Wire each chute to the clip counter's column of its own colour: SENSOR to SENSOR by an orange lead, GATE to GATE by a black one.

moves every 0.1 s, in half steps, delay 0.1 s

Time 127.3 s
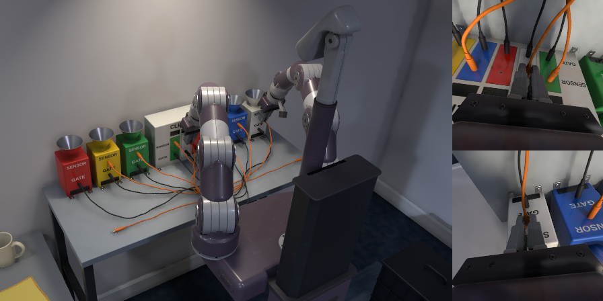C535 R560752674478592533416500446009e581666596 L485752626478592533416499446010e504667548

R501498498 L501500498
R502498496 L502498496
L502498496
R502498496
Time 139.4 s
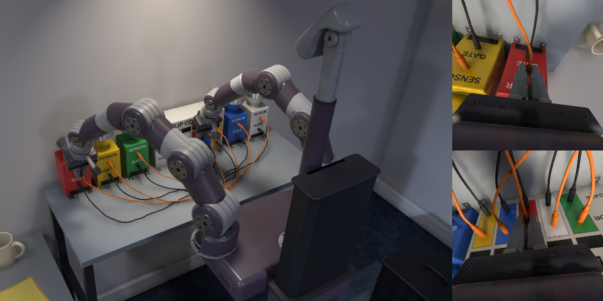C535 R496752632479592534416500446010e550661575 L397752568479592534416500446010e460664518

R490498517
hold
hold
R491498516 L493496515
R496500509 L496498509
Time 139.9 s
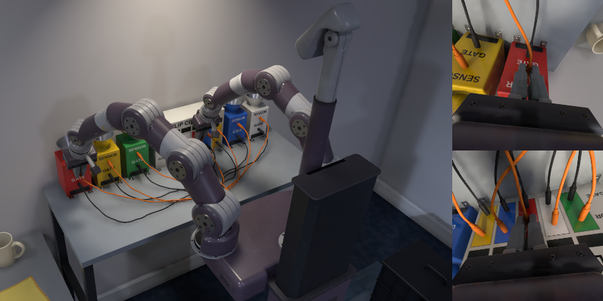C535 R496752633479592533416500446009e549662576 L397752569479592533416500446010e460665519

R500500504 L501498503
R503500499 L503498499
R503500497 L506498496
hold
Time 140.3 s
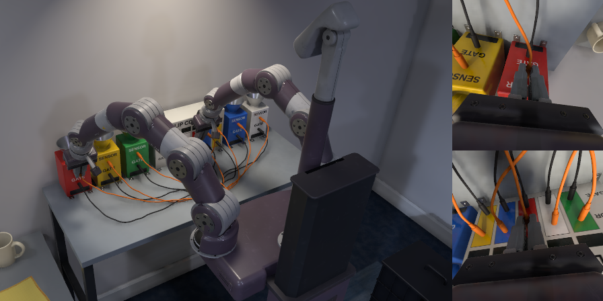C535 R496752633478591535416500446009e550660574 L397752569478591535416500446010e460664518

R505500498
hold
hold
R503500497498500499513 L505498498500502500513
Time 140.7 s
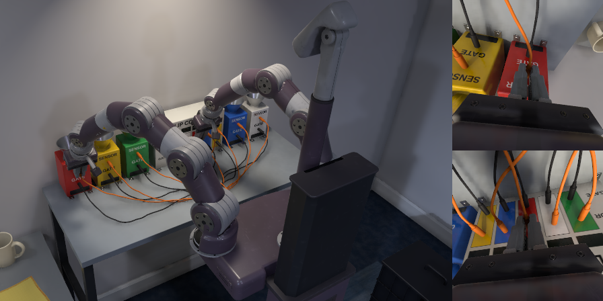C535 R496752633477591535416500446009e551660574 L397752569477591535416500446010e461663518

hold
R503498499500500500500 L503496497500500500500
hold
R506484496 L505484494
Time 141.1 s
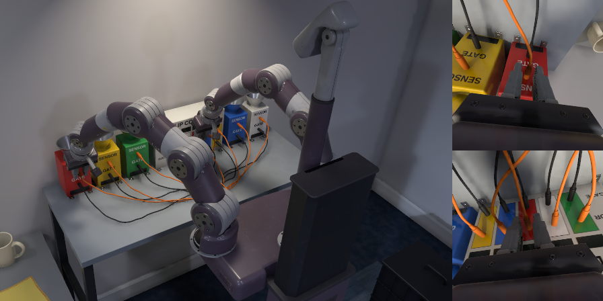C535 R496752632478591535416500446022e551660574 L397752568477591535416500446023e461663517

R510458487 L510460487498500499500
R527442479498500499500 L527442479
R552440473 L552438473
R574448476 L574446476
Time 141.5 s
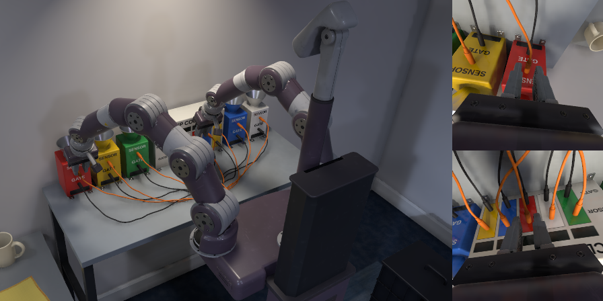C535 R498745630478591535416500446022e554656571 L399746566478591535416500446023e464659515

R590460481 L587458482
R596468486 L596468486
R597472489 L595474488
R595476488 L595476488
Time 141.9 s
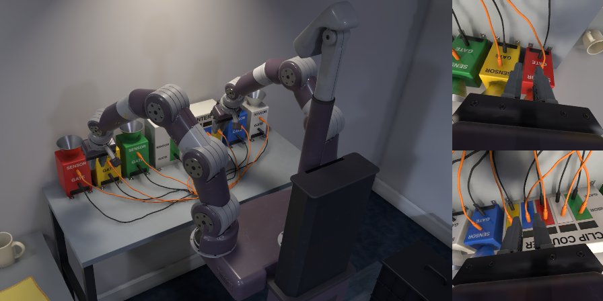C535 R515736626477591534416499446022e567647563 L416737562477591535416500446023e479648509

R593478489 L593478489
R583480491 L583480491
R567484493 L564484494
R544490495 L544490495
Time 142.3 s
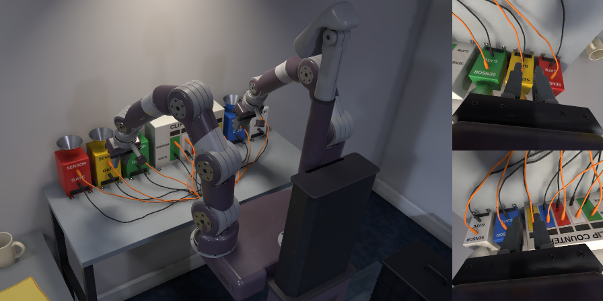C535 R534732623477591534416499446022e578642556 L435732560477591535416499446023e492642503

R521496498
hold
L500500500
hold
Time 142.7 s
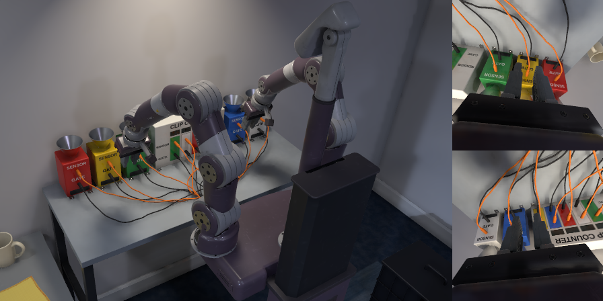C535 R539731623478591534416500446022e581641553 L440731559478591535416500446023e496641501

hold
hold
hold
hold
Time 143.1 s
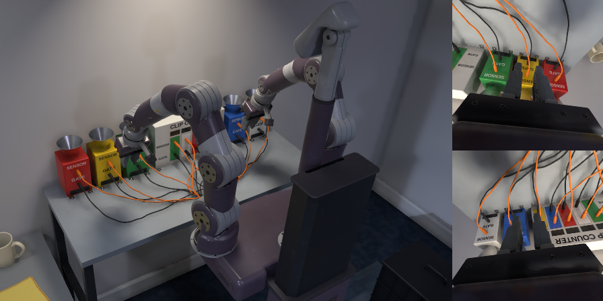C535 R539731623478592534416500446022e581641554 L440731559478591535416500446023e496641501

hold
hold
hold
hold
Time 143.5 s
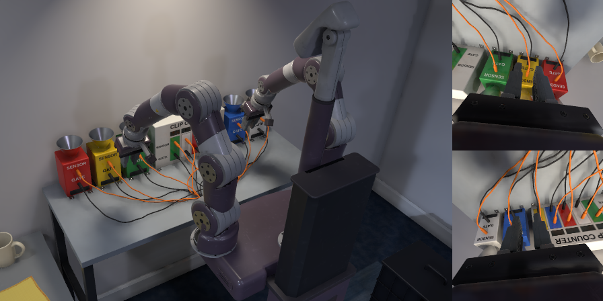C535 R539731623478592534416500446022e581641554 L440731559478591535416500446023e496641501

done
